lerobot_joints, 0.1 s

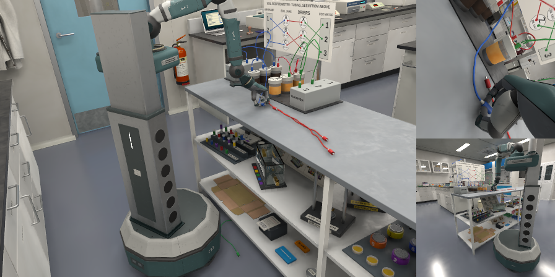R joints 49 65 111 -37 -30, 396 -387 801, -14 -30 -94, 91 -42 0, 3, tips 18 33 106, 18 59 107, 6 43 68. Torso joints 762. Base. Camera -1040 -1136 1437, 71 55 -44, 58 -81 -8
{"j1.pos": 48.6, "j2.pos": 65.3, "j3.pos": 110.6, "j4.pos": -36.9, "j5.pos": -30.0, "grip.pos": 3, "thumb_x.pos": 18.1, "thumb_y.pos": 33.5, "thumb_z.pos": 106.0, "index_x.pos": 18.3, "index_y.pos": 58.7, "index_z.pos": 107.4, "middle_x.pos": 6.2, "middle_y.pos": 43.3, "middle_z.pos": 68.2, "t1.pos": 762.4, "forward.pos": 0.0, "left.pos": 0.0, "turn_left.pos": 0.0}

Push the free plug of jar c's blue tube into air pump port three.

{"j1.pos": 48.0, "j2.pos": 67.1, "j3.pos": 111.4, "j4.pos": -43.7, "j5.pos": -40.9, "grip.pos": 0, "thumb_x.pos": 18.1, "thumb_y.pos": 35.1, "thumb_z.pos": 105.2, "index_x.pos": 18.5, "index_y.pos": 57.5, "index_z.pos": 107.2, "middle_x.pos": 6.2, "middle_y.pos": 43.4, "middle_z.pos": 68.4, "t1.pos": 762.4, "forward.pos": -0.1, "left.pos": 0.0, "turn_left.pos": 0.0}
